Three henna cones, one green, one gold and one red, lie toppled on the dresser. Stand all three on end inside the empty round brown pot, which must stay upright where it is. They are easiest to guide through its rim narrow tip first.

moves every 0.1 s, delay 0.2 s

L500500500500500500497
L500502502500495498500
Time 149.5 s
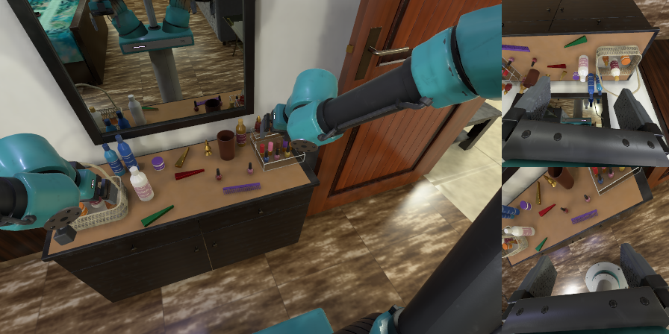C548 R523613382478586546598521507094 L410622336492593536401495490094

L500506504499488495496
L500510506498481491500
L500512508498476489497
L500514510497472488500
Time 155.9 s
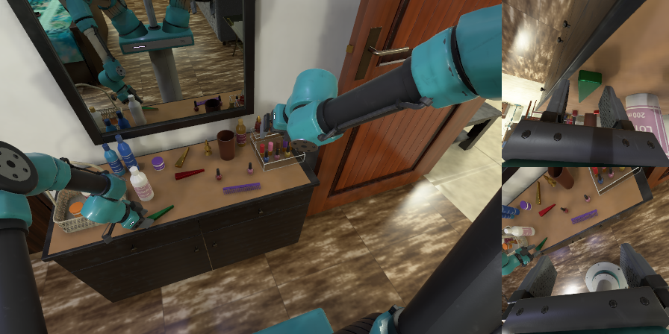C548 R523613382478586546598521507094 L405713376539587532437500577045

L500502500
hold
L500500500500500500483
hold
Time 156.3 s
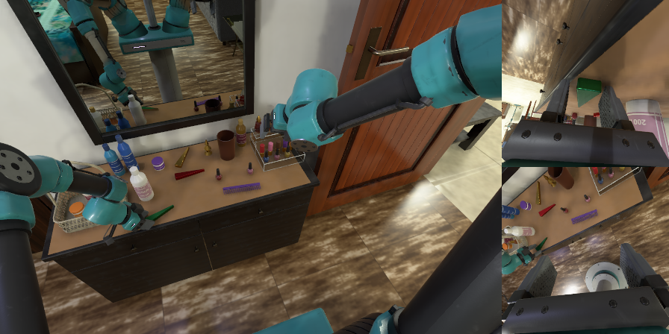C548 R523613382478586546598521507094 L405715376539587532437500577045

hold
hold
hold
hold
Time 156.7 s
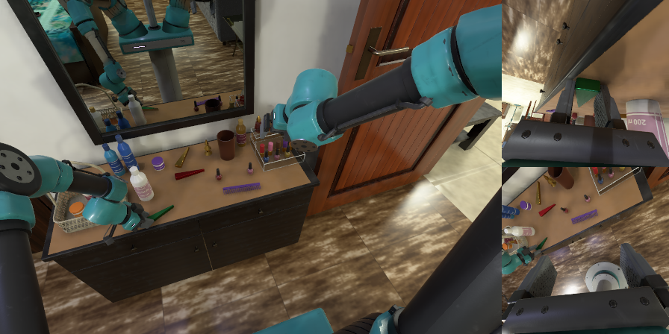C548 R523613382478586546598521507094 L405715376539587532437500577031

hold
hold
L501486501501502501500
L503470503502505503500
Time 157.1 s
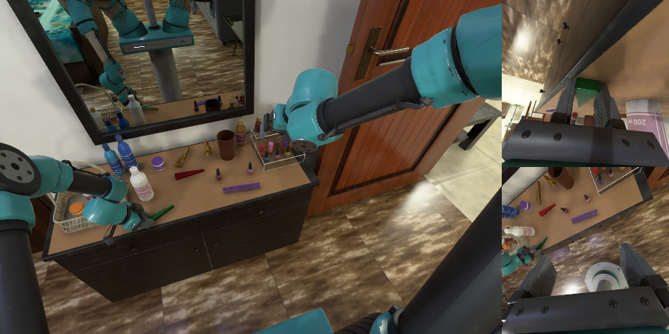C548 R523613382478586546598521507094 L405715376539587532437500577030

L507459510504511506500
L513457517506516509500
L517458524508519511500
L519461528509519511500
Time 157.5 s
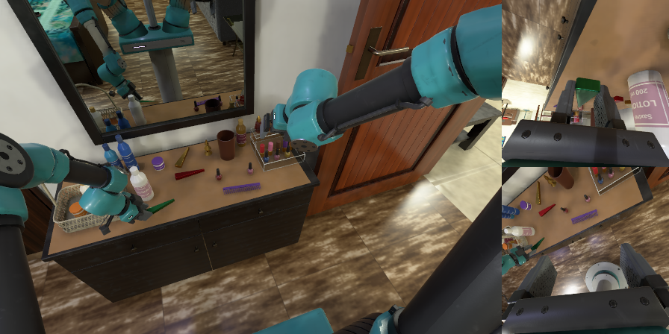C548 R523613382478586546598521507094 L407702379537588531447492584030

L521464532509520512500
L521466535509520512500
L522470537509519512500
L523471538509518513500
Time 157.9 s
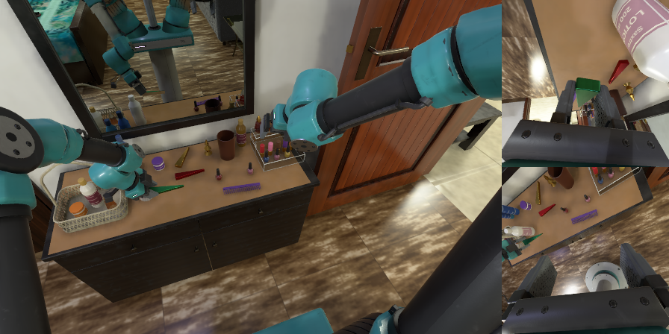C548 R523613382478586546598521507094 L415685392531589533477474594030

L525473540510518514500
L525475539510518514500
L526477540510518515500
L526477540510518515500
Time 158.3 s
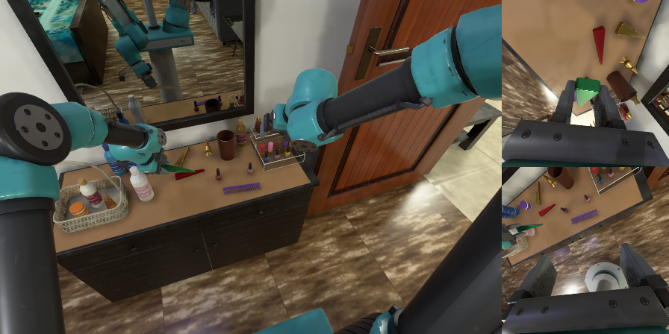C548 R523613382478586546598521507094 L425673409523590538510459591030

L527479539510517515500
L528480539510517516500
L530482540510517517500
L530484540510517518500
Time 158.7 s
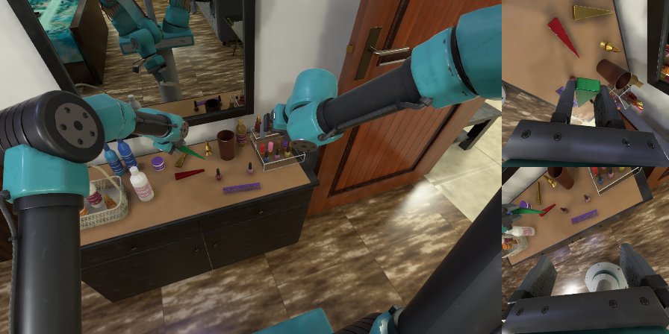C548 R523613382478586546598521507094 L437663426514588545543453577030

L529485538510517518500
L530486538510517519500
L532489537510516520500
L532493536511515521500
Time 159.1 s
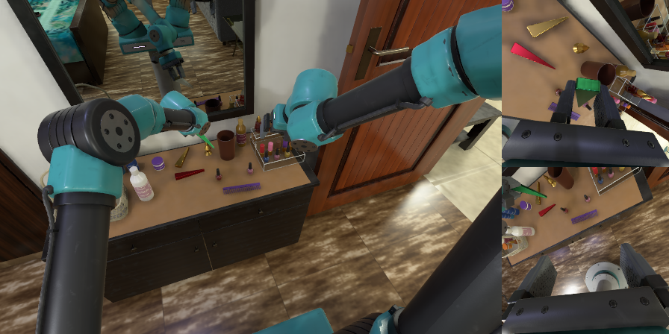C548 R523613382478586546598521507094 L450656443504583555573460556030

L532495535511515521500
L531499533510514520500
L528501528509512519500
L524503523508511517500
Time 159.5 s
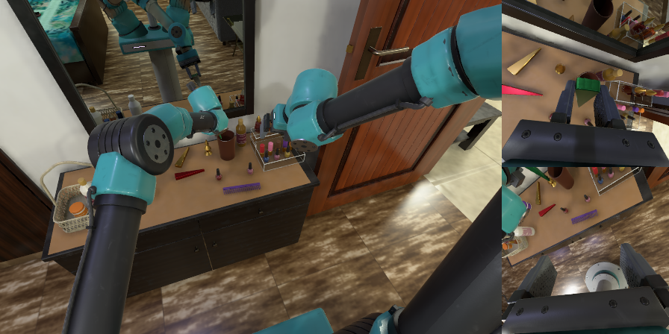C548 R523613382478586546598521507094 L464653458493574567593479532030

L517503518507508513500
L514504513505506509500
L507502507503503505500
hold
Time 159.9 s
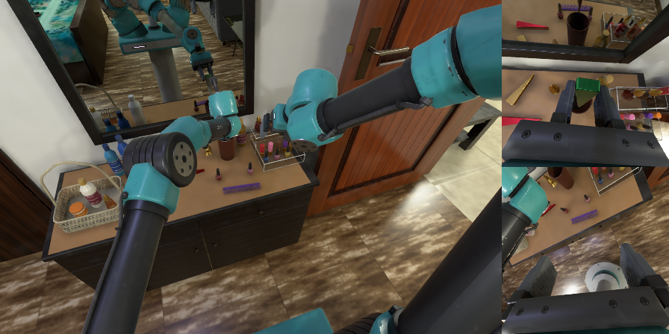C548 R523613382478586546598521507094 L474654467488564576599499517030

hold
hold
L500512500
L499523500
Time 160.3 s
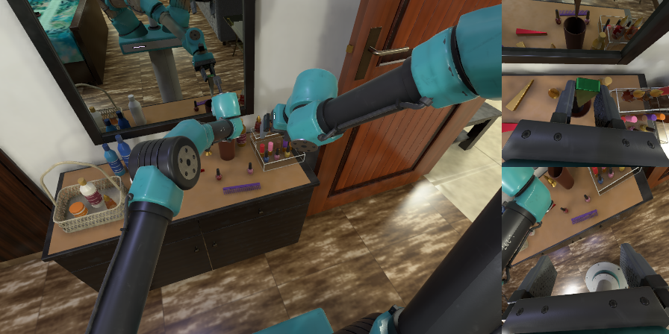C548 R523613382478586546598521507094 L475654468487562577599502515030

L498530500
L498528499
L500531497
L501528497
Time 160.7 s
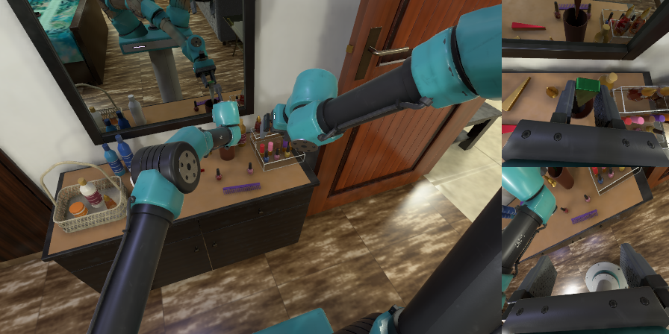C548 R523613382478586546598521507094 L475664468487562577599501515030

L501525497
L500519497
L500510498
hold
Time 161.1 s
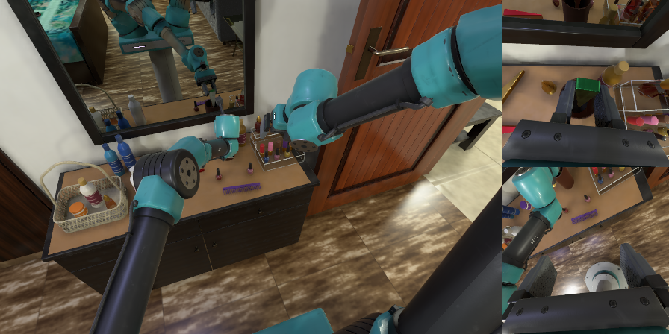C548 R523613382478586546598521507094 L475675466487562577599501515030

hold
L500500500
L500501501
L499506503
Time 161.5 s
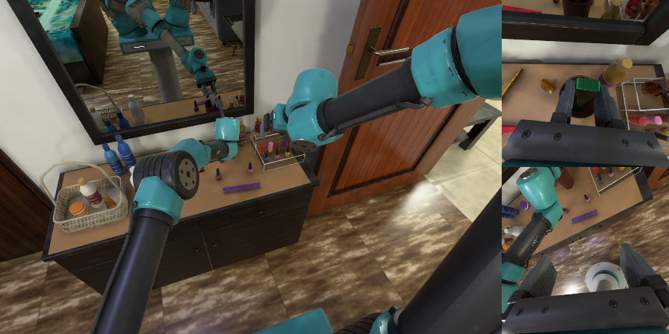C548 R523613382478586546598521507094 L475677466487562577599501515030

L498510505
L497511505
L498511503
L499511502
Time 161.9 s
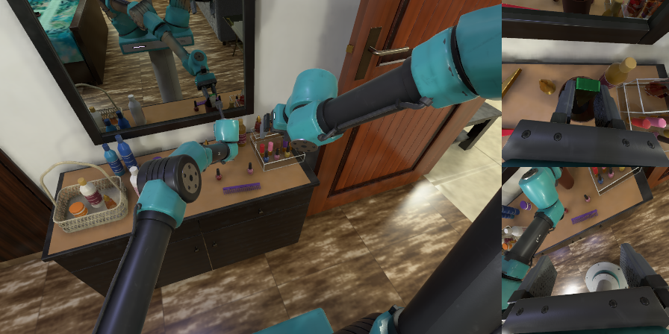C548 R523613382478586546598521507094 L474680468488562577599501515030

L500509501500500500506
L500506500
hold
hold
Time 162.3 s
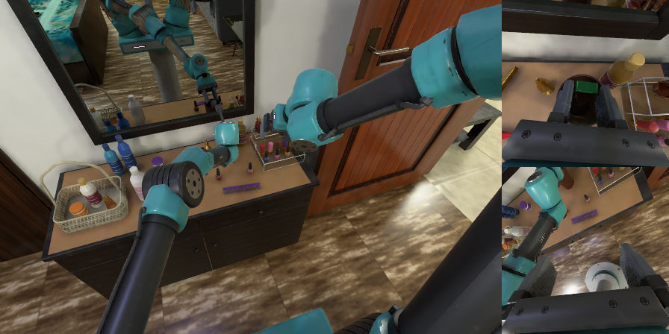C548 R523613382478586546598521507094 L474684468488563577599501515036

hold
hold
L500486497500500499500
L499473493500498497500
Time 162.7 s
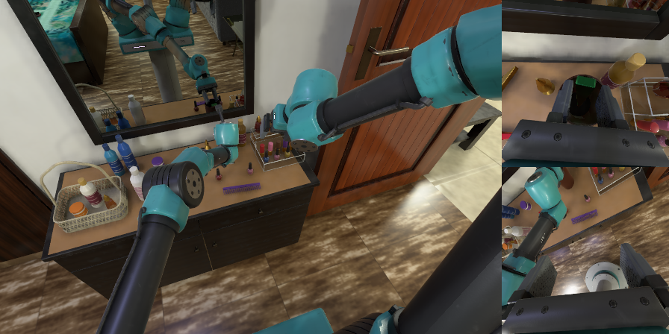C548 R523613382478586546598521507094 L474685468488562577599501515036

L493472491499490489500
L486483490498483480500
L482491492498480475500
L479495493498479473500
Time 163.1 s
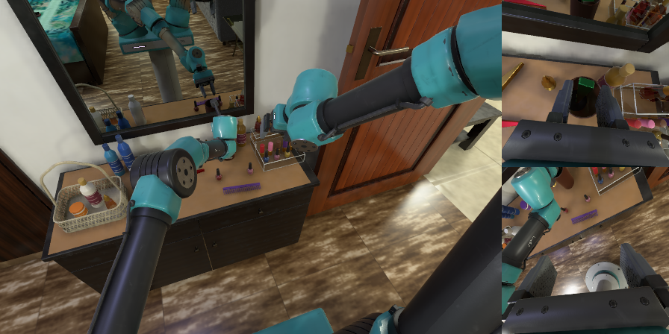C548 R523613382478586546598521507094 L472675465487564575596490525036

L479499494497479474500
L477502495497479475500
L477504496498479475500
L476507495498478475503
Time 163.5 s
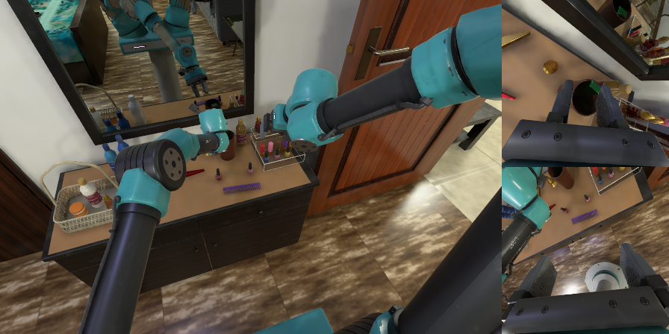C548 R523613382478586546598521507094 L463674462491571569573457553036

L477509494498478475500
L475510494498478475505
L475511494498478475500
L477512494498477475500
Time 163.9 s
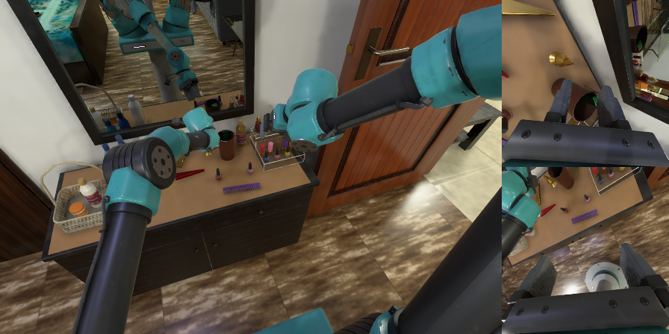C548 R523613382478586546598521507094 L452677460497576565531439573041

L476513493497477476500
L477514492497477477504
L477515492497476477500
L478516491497477477500
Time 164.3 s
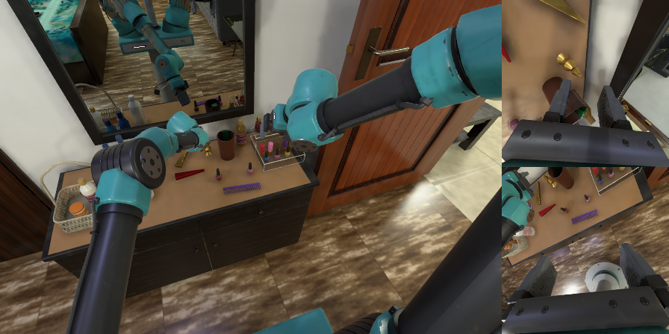C548 R523613382478586546598521507094 L442682457503578563481439577045

L478516491497476477500
L478516491497476478500
L479518491496475478500
L481519491496475478500
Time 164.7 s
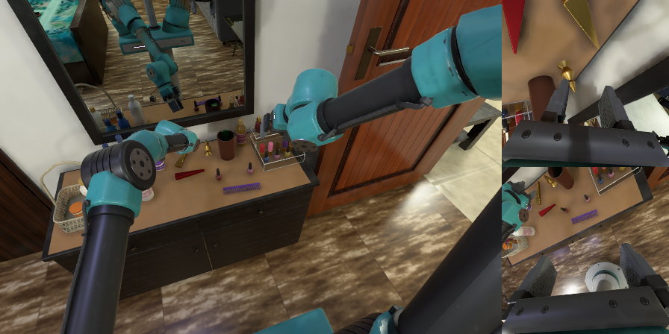C548 R523613382478586546598521507094 L432689454508579561437456564045

L483519492496476479500
L484519493497477480500
L488522496497481484500
L492524499497485489500
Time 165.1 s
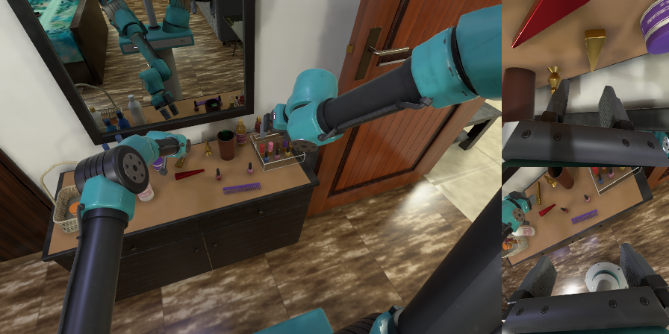C548 R523613382478586546598521507094 L424697450511579561408485536045

L497524502499492495500
L499521503500498498500
L500512502
L500504501
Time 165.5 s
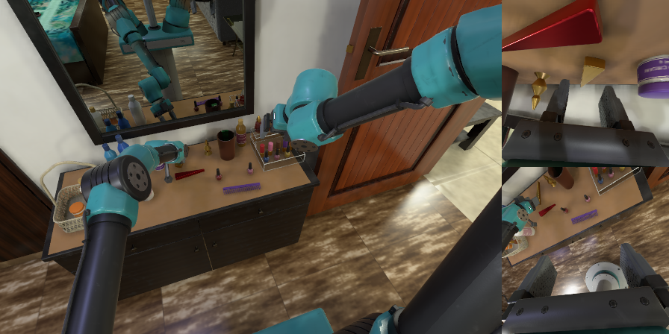C548 R523613382478586546598521507094 L421707450511579560402500519045

hold
hold
L497504503500502501500
L495509505500504500500
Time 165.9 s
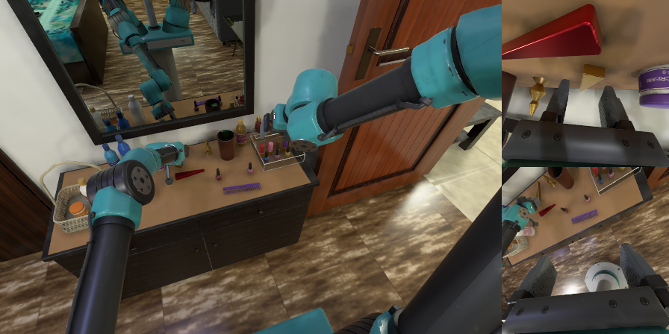C548 R523613382478586546598521507094 L421709450512579560402500519045

L497512503500504500500
L499510501500502500500
L500508500
hold
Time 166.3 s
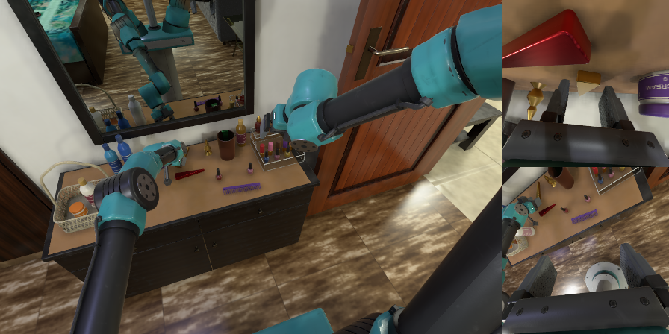C548 R523613382478586546598521507094 L420713452514579560403500524045

hold
L499499500500500500483
hold
L500500500
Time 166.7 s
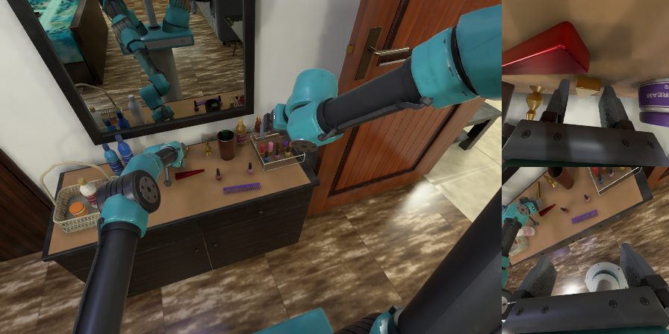C548 R523613382478586546598521507094 L420714452514579560403500524045

hold
hold
hold
L501488500501502502500
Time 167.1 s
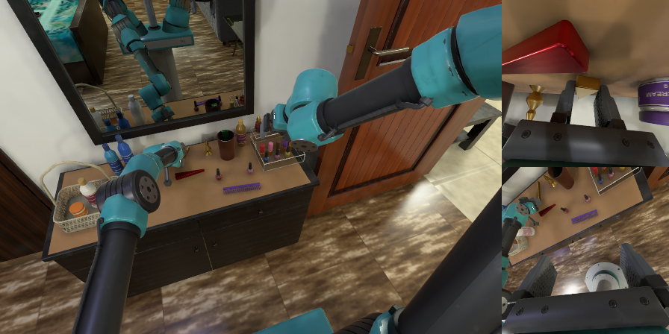C548 R523613382478586546598521507094 L420714452514579560403500524030

L502474500501505504500
L505464502502512510500
L510464503503519515500
L513460505504522517500
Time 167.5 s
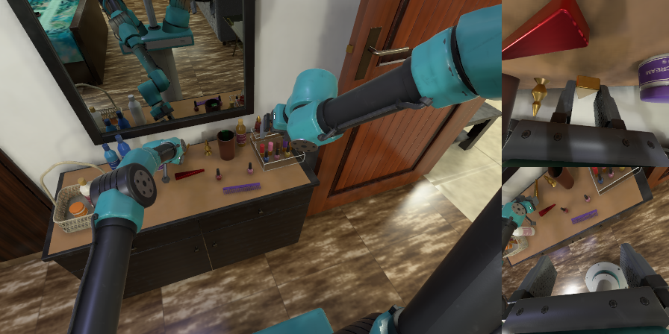C548 R523613382478586546598521507094 L420707452514579560404495529030

L513460505504522518500
L515458507505523519500
L516461507505522518500
L518464507505522519500
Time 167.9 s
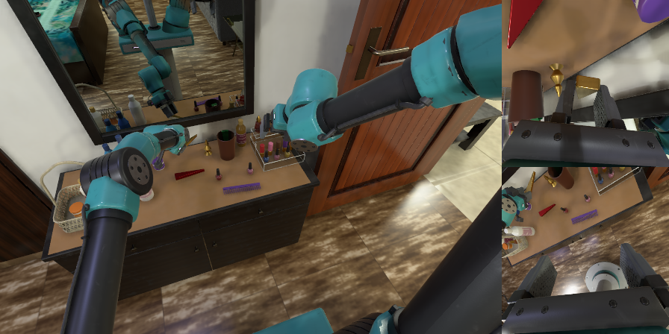C548 R523613382478586546598521507094 L426690454513579560424469557030

L519464508505522520500
L521467508504522520500
L521470508504522520500
L523472507504522521500
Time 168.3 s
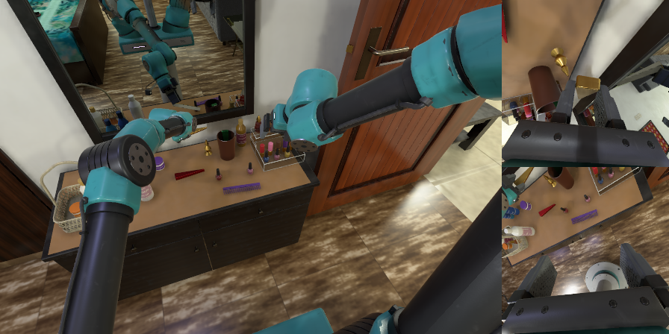C548 R523613382478586546598521507094 L434674457511578562459447574030

L522474506503521521500
L524476506503522522500
L523479506503522522500
L524480505503522522500
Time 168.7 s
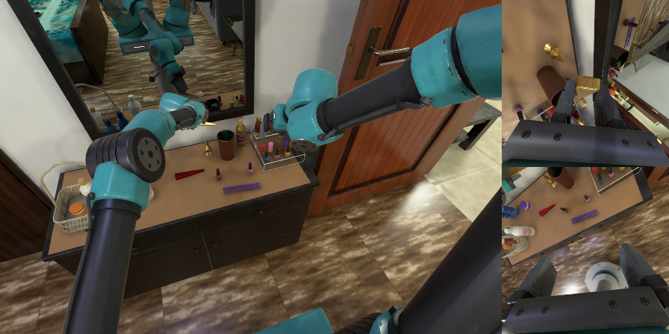C548 R523613382478586546598521507094 L444662460507577563504437577030

L524484504502521523500
L525486504502522524500
L525489505501522523500
L525492504501521523500
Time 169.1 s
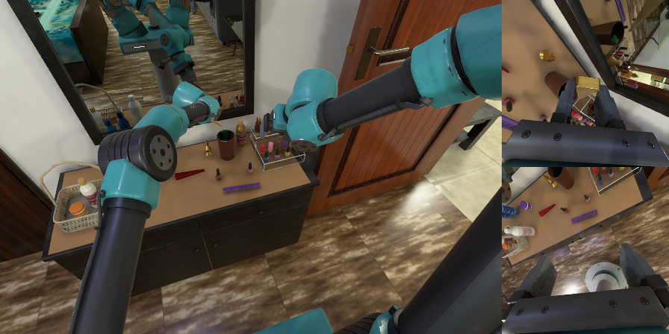C548 R523613382478586546598521507094 L454654462501576564550444566030

L525495504501520523500
L524498503501520523500
L522501503500519522500
L520502503500517520500
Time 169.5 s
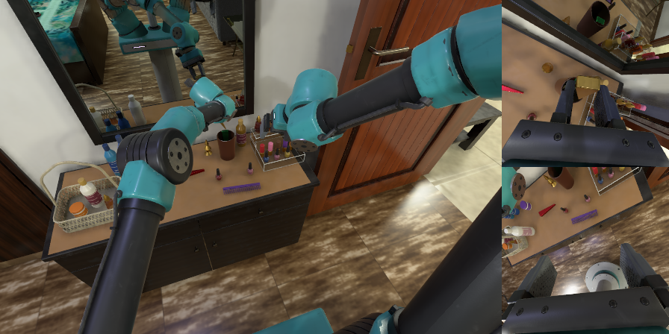C548 R523613382478586546598521507094 L465651464495575566584467543030

L518504502500514517500
L513504502500511513500
L510502501500508510500
L505502500500505505500
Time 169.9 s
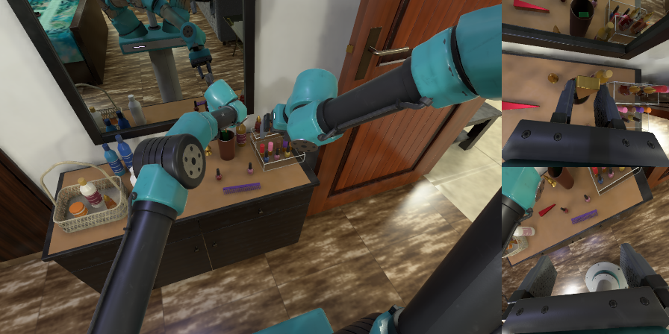C548 R523613382478586546598521507094 L473652465491573568597493521030

L502501500
L499500500500500500500
L500500500
L500502500
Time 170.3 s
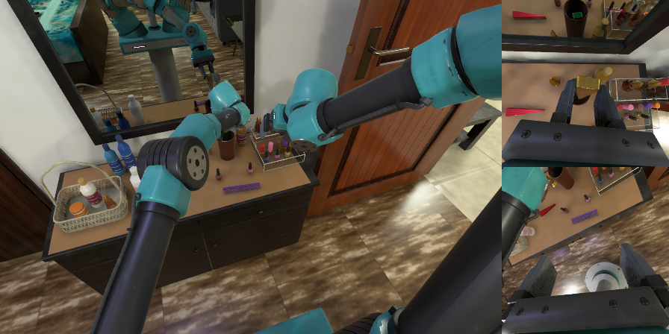C548 R523613382478586546598521507094 L475653465490573568599499515030

L500512500
L500522500
L500529500
L500531500
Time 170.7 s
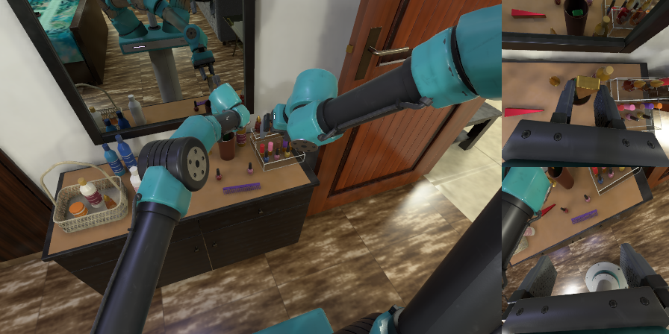C548 R523613382478586546598521507094 L475656465490573568599500515030

L501533499
L501531498
L500530497
L500527498
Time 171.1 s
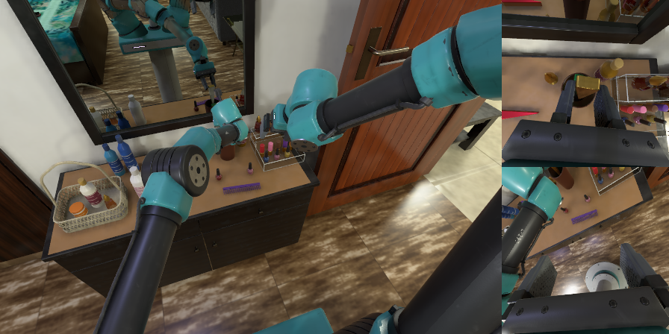C548 R523613382478586546598521507094 L476669465490573568599500515030

L501520499
L501516499
L500512499
L500512499500500500506
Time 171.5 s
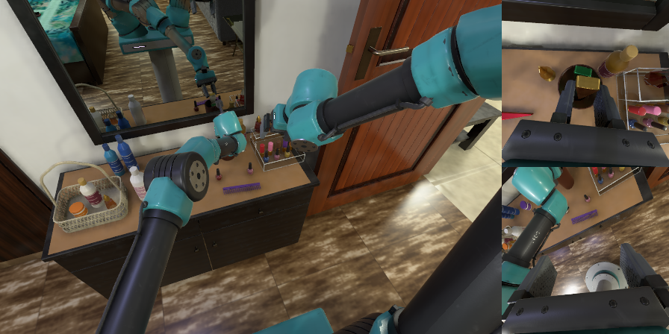C548 R523613382478586546598521507094 L476680464490573568599500515030

L500507500
hold
hold
hold
